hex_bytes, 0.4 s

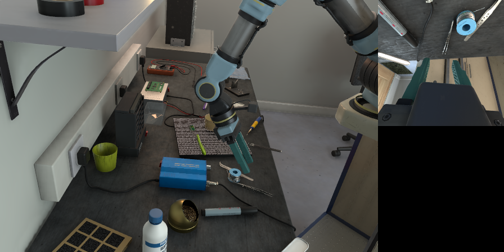R 205 519 711, 51 83 -20, 34 2 94, 42. Camera 616, 4 50 87, 100 -8 0

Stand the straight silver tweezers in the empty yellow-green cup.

8978A28878347A8890799
